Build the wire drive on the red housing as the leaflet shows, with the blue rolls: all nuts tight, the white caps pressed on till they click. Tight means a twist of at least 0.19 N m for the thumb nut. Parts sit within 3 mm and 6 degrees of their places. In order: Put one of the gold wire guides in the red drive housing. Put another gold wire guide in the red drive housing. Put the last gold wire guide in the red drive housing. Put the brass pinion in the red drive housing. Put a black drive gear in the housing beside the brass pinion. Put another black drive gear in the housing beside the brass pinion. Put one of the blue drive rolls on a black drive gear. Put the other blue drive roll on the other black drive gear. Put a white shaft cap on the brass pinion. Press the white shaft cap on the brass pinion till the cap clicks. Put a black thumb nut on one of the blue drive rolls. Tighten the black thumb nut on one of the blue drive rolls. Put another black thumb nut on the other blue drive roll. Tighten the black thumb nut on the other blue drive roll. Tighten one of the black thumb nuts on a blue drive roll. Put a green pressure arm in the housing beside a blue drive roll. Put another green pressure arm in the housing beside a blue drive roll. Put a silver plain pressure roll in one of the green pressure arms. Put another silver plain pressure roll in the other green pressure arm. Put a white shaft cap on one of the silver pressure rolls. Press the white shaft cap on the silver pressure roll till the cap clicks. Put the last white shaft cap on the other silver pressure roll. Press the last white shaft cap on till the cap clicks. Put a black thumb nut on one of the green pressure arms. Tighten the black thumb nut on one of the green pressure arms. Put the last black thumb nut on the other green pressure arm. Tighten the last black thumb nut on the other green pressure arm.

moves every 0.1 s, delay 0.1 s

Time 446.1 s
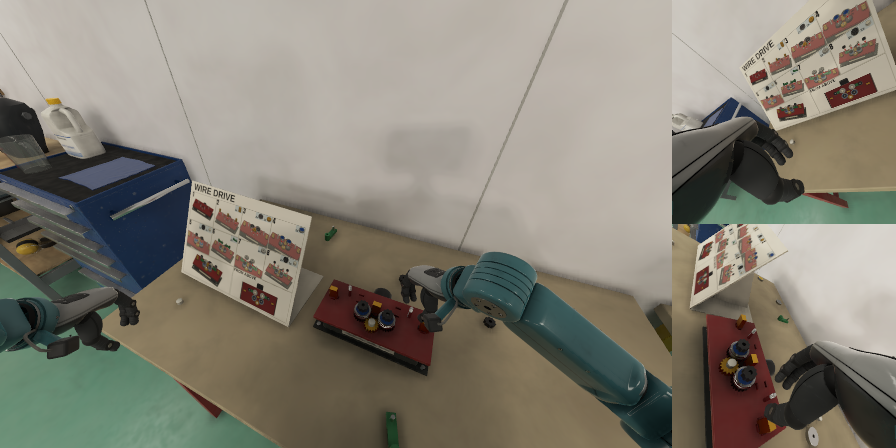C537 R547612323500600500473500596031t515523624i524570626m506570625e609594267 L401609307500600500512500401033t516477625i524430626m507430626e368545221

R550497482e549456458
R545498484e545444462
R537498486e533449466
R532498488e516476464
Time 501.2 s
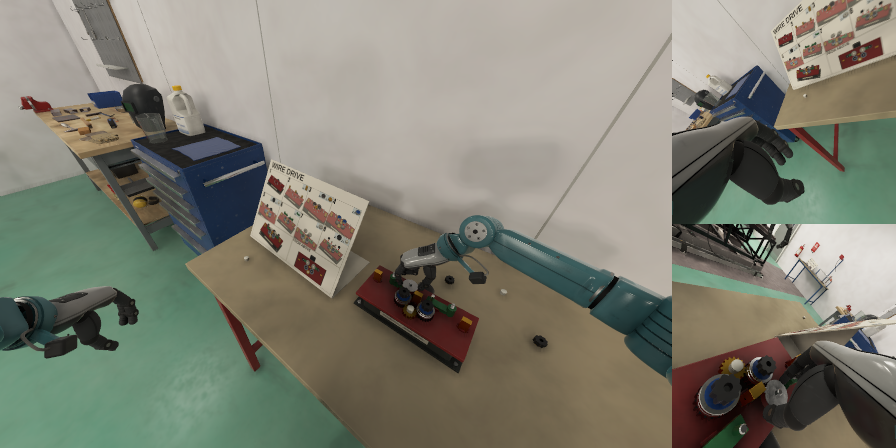C537 R551626351500600501405500531023t516521625i515573626m506544563e612572285 L401608307499600500512500401033t516477625i524430626m507430626e368545221

R504457498500514500500m500500506
R507454498500517500500m500500507e516477493
R510458497499518500500m500500506
R513462496499519501500m500500505
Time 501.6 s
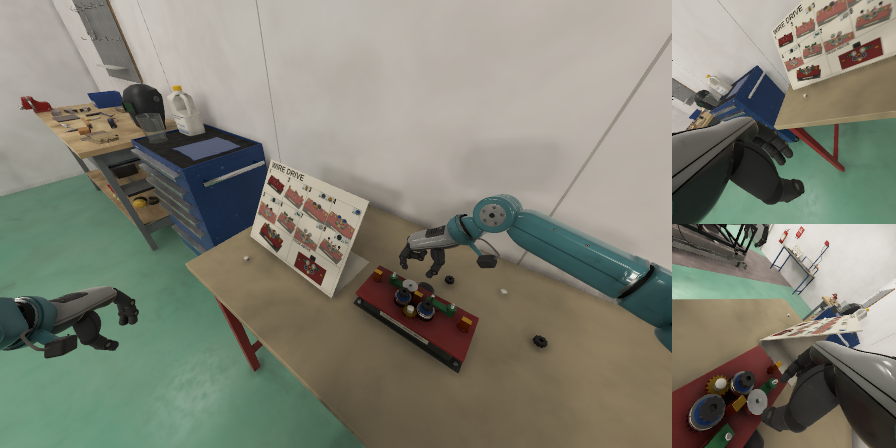C537 R553610351501600502412500547027t516518625i515576626m506544568e617565284 L401608307499600500512500401033t516477625i524430626m507430626e368545221

R515465495500520501500
R517468494500519500500m500500502
R519470493500519500500
R521472493499519500500
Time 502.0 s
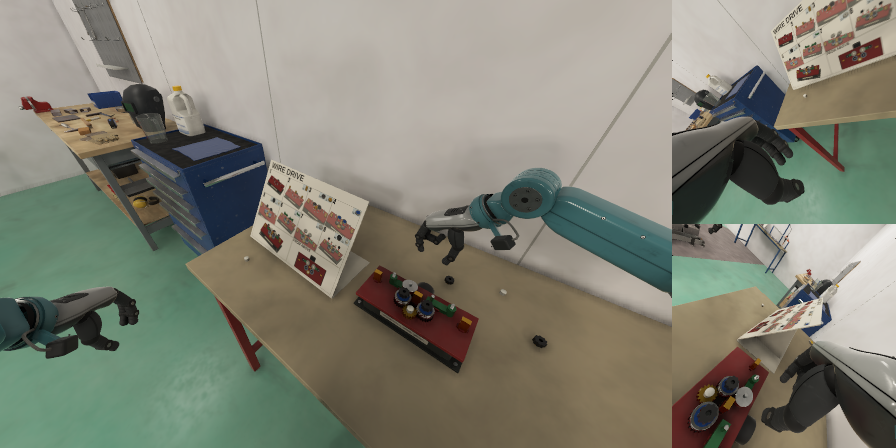C537 R559595349501600501428500569027t516517625i515576626m506544573e623558279 L401608307500600500512500401033t516477625i524430626m507430626e368545221

R522474492499519500500
R524476491500519500500
R526476491500519500500
R529476490500519500500
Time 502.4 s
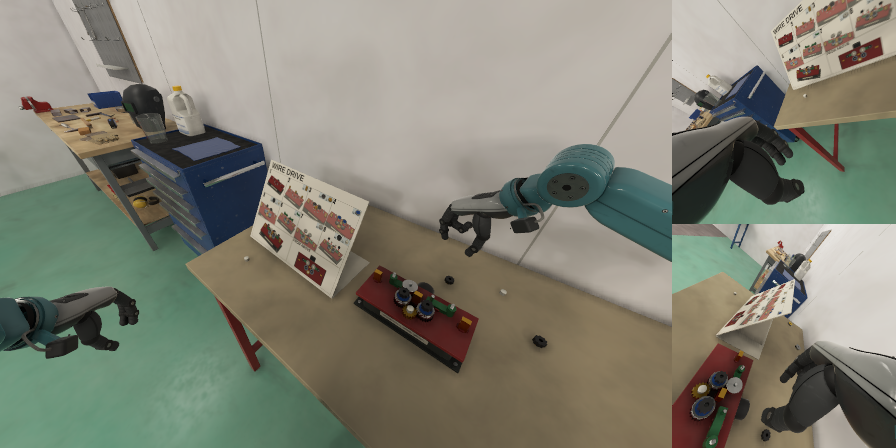C537 R568584345501600501450500586027t516517625i515576626m506544574e628552273 L401608307500600500512500401033t516477625i524430626m507430626e368545221

R531477489499519500500
R534477488500518500500
R535478488500516500500
R530483490500512500500
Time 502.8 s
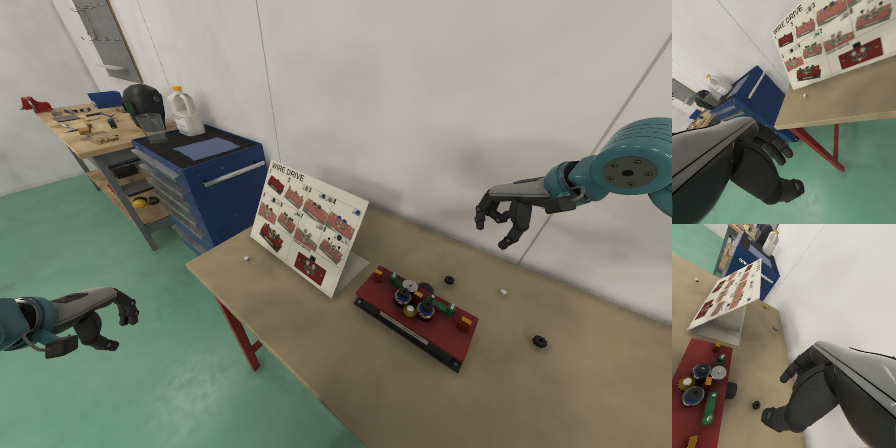C537 R581574341501600501475500597027t516517625i515576626m506544574e633547265 L401608307500600500512500401033t516477625i524430626m507430626e368545221

R521488493499508500500
R511494497
hold
R500500500
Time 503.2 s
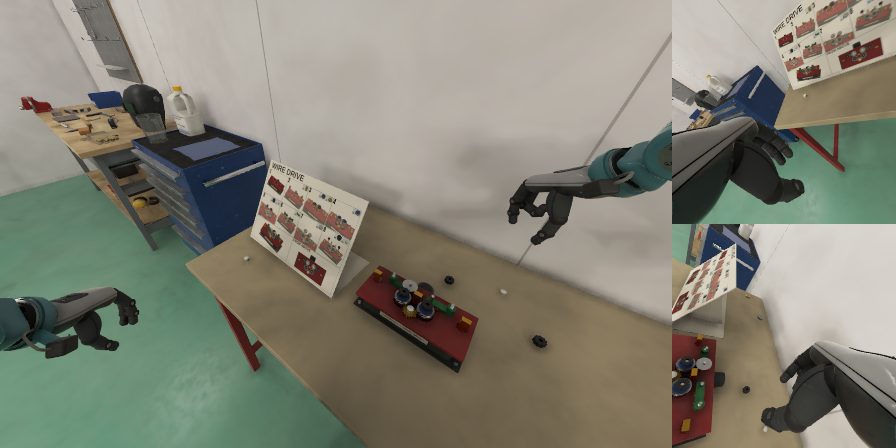C537 R591568338500600500488500599027t516517625i515576626m506544574e635543259 L401608307500600500512500401033t516477625i524430626m507430626e368545221

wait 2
B503500503
B511502512
B522504524
B534505536
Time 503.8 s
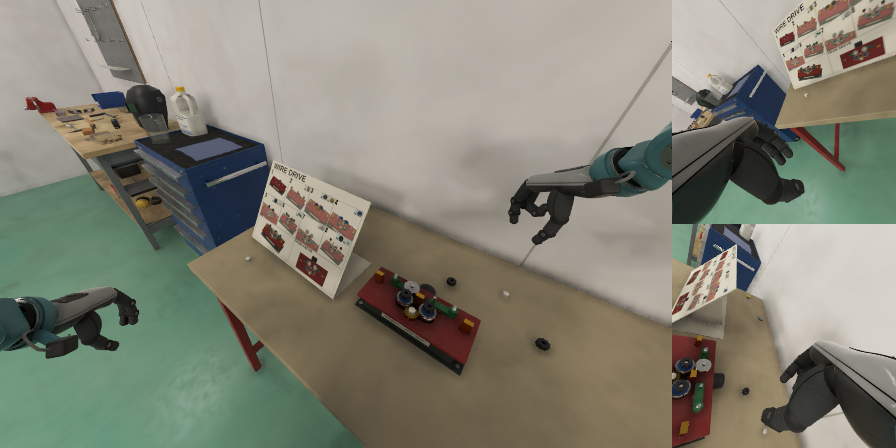C537 R590568338500600500488500599027t516517625i515576626m506544574e635543260 L400608308499600500512500401033t516477625i524430626m507430626e367545222

B544507547
B551509557
B557511563
B561512567
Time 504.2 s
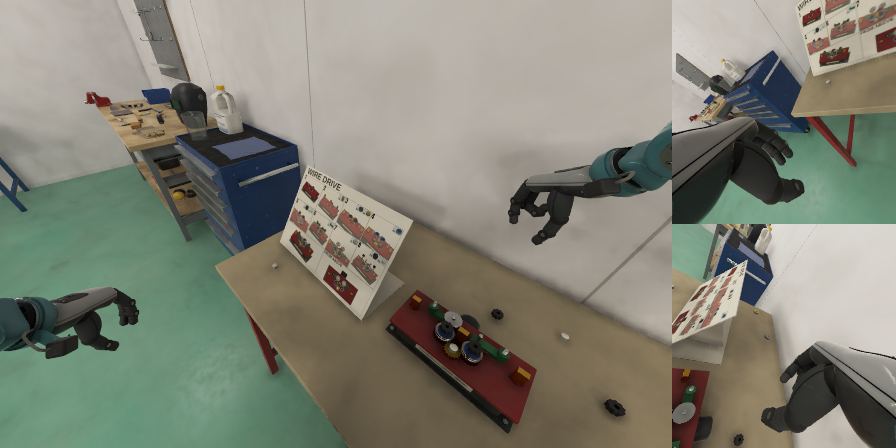C537 R590569338500600500487500599027t516517625i515576626m506544574e635543259 L400608307499600500512500401033t516477625i524430626m507430626e367545221

B563513570
B563512570
B560511567
B555511561
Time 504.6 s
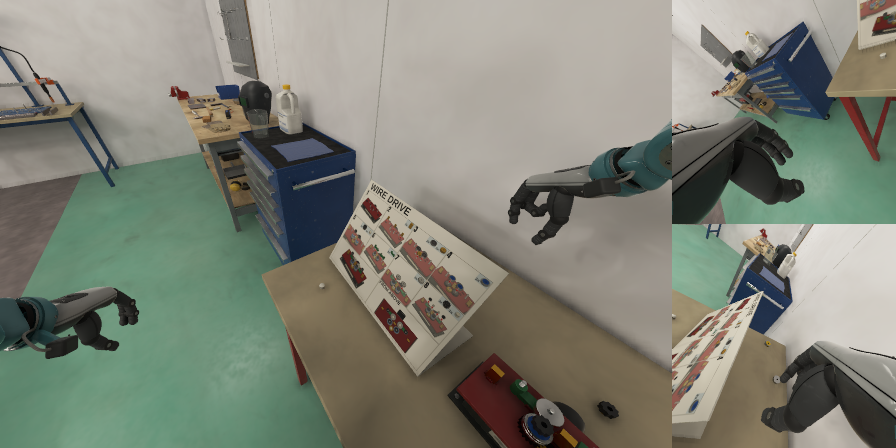C537 R590569338501600500487500599027t516517625i515576626m506544574e635543259 L401608307499600500512500401033t516477625i524430626m507430626e368545220

B549510554
B541507545
B530505534
B519503521
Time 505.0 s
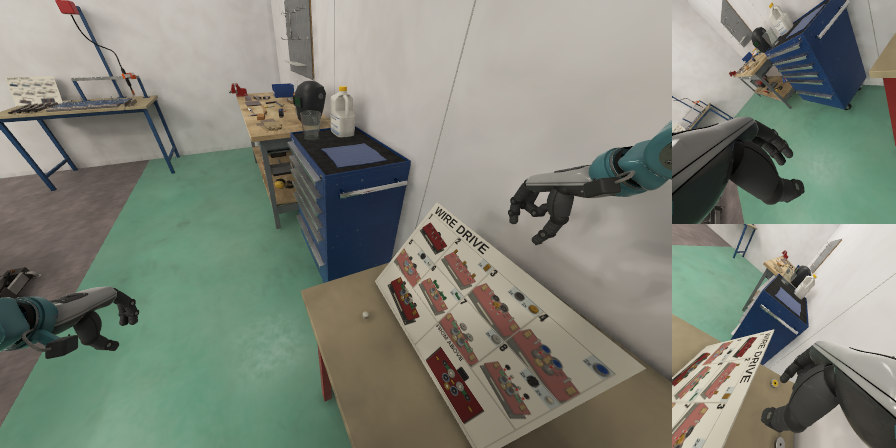C538 R591568338501600499487501599027t516517625i515576626m506544574e636543258 L401608307500600500512500401033t516477625i524430626m507430626e368545220

B508501509
hold
hold
hold
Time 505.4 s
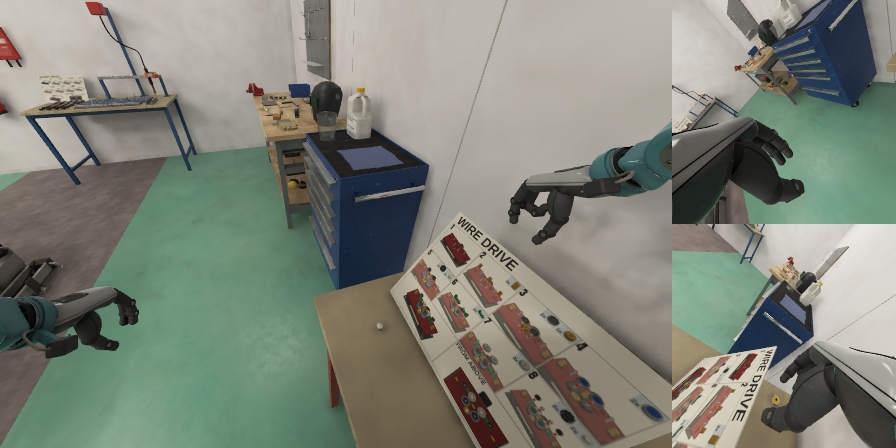C537 R591568338501600500488500599027t516517625i515576626m506544574e635543259 L401608307500600500512500401033t516477625i524430626m507430626e368545221

hold
hold
hold
hold
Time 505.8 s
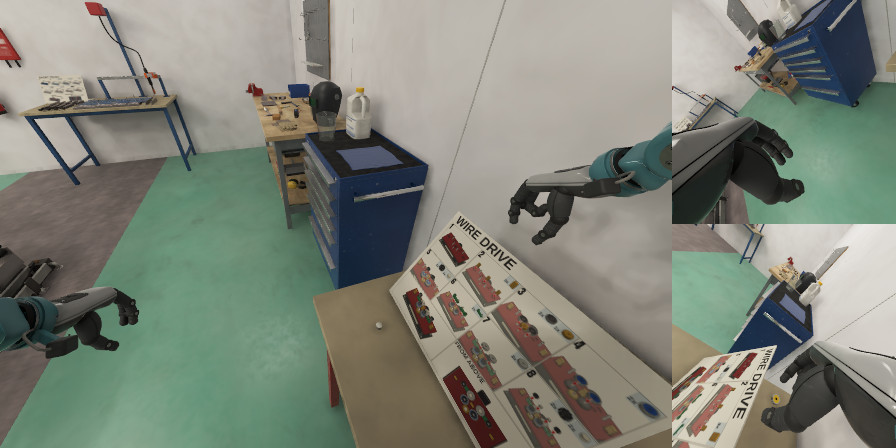C537 R591568338501600500487500599027t516517625i515576626m506544574e635543259 L401608307499600500512500401033t516477625i524430626m507430626e368545221

R506506498500501500500t500498500i500503500
R514513496500503500500
R527520496500505500500
R537523498500508500500
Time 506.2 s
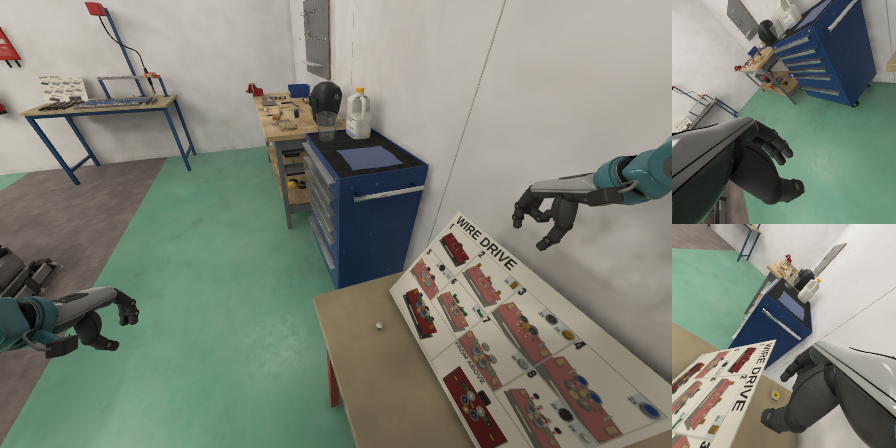C537 R594572337501600500490500600030t516516625i515578626m506544574e636542255 L401608307500600500512500401033t516477625i524430626m507430626e368545221

R544525502500510500500
R547526504500512500500
R548527506500513500500
R548527506500514500500
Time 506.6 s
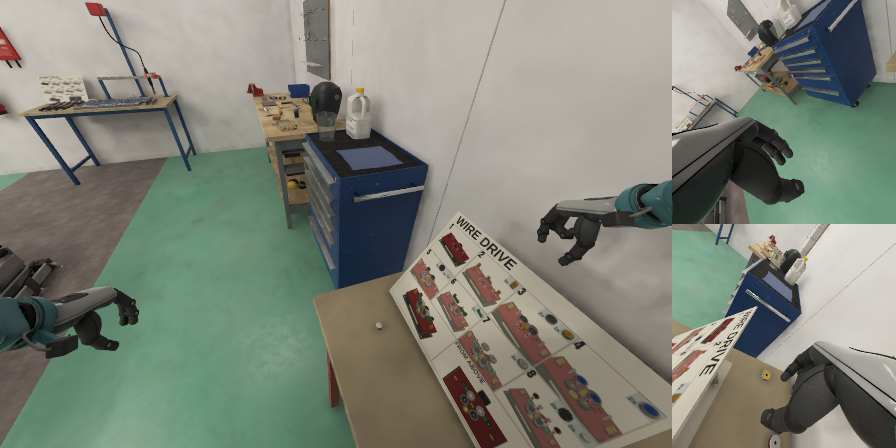C537 R613583338500600499505501600031t516515625i515579626m506544574e638538247 L401608307500600500512500401033t516477625i524430626m507430626e368545221

R546529507501515500500
R545530507501516500500
R543533507500516499500
R541535508500515499500
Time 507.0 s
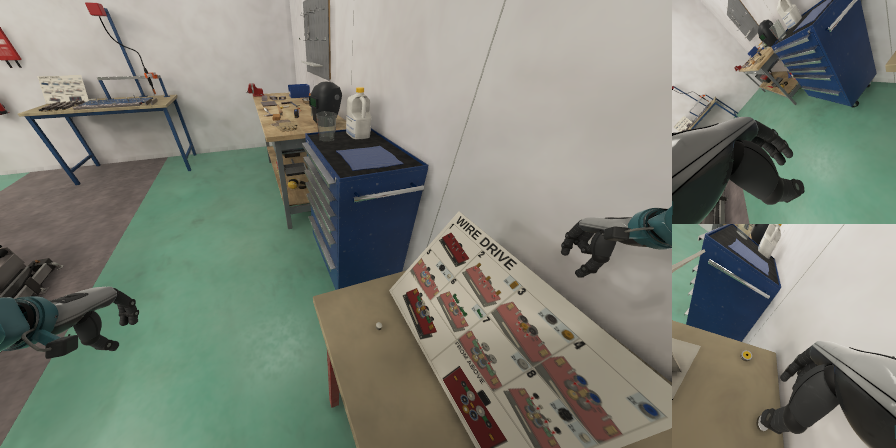C537 R632595341500600500527500596031t516515625i515579626m506544574e638538246 L401608307500600500512500401033t516477625i524430626m507430626e368545221

R537539508500515500500
R534542507501514500500
R529546506501513499500
R524548505500512499500
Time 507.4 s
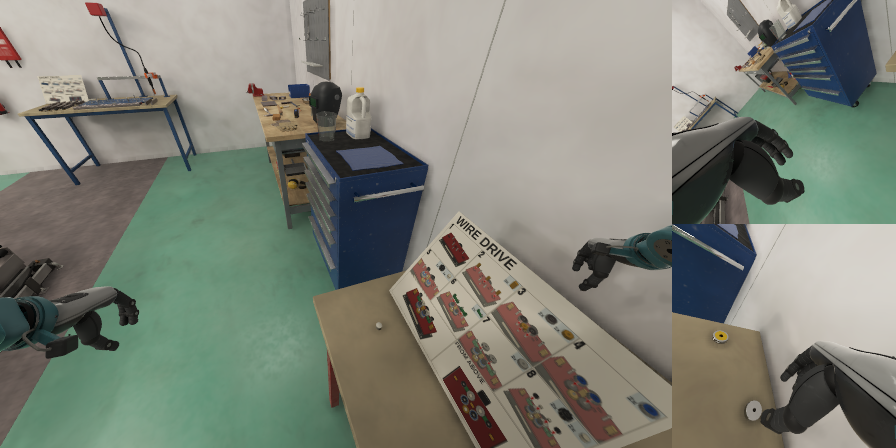C537 R647611344499600500546500589031t516515625i515579626m506544574e637543251 L401608307499600500512500401033t516477625i524430626m507430626e368545221

R516548504500511500500
R509546503500508500500
R503536502501505499500
R501524501
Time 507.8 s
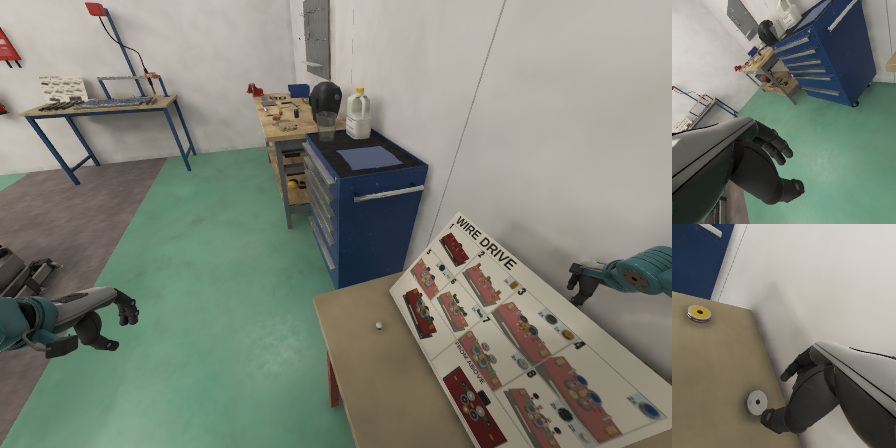C537 R654631346499600499558501582031t516515625i515579626m506544574e635553258 L401608307499600500512500401033t516477625i524430626m507430626e368545221

R500512500
R499505500500500500500
hold
hold
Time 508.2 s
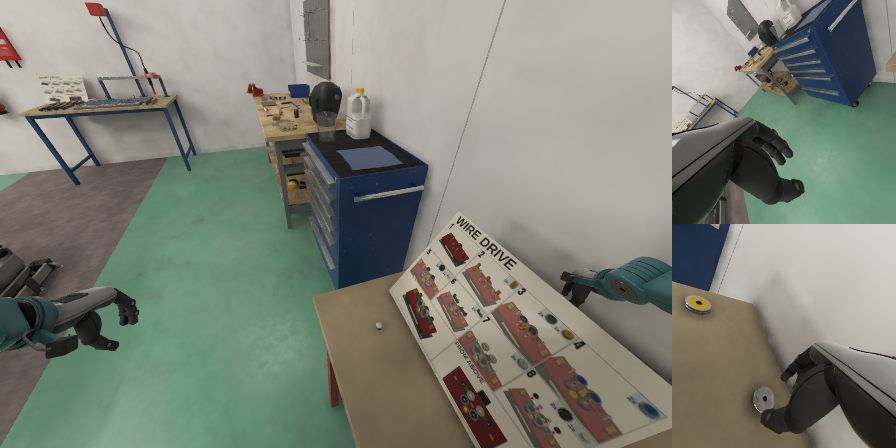C537 R654635346500600500559500581031t516515625i515579626m506544574e633556260 L401608307499600500512500401033t516477625i524430626m507430626e368545221

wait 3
R502505502
R503511503
R502518503
R502520501
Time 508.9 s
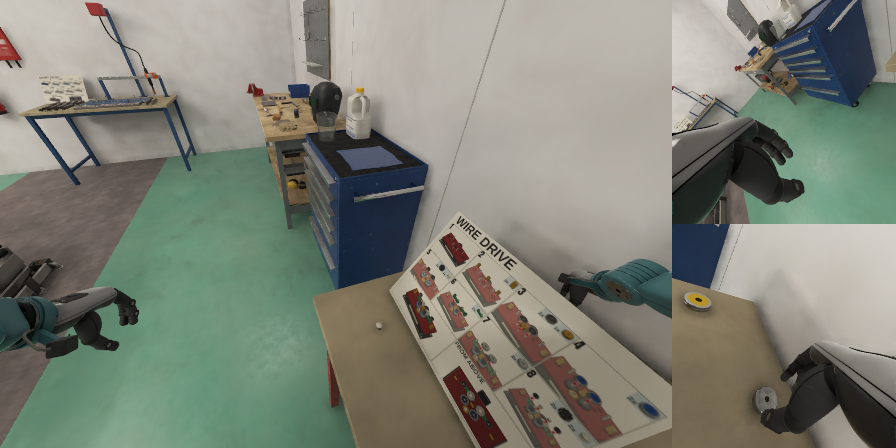C537 R654638347500600500559500581031t516515625i515579626m506544574e633558261 L401608307499600500512500401033t516477625i524430626m507430626e368545221

R501518500e496507507
R500514500
R500507500
hold
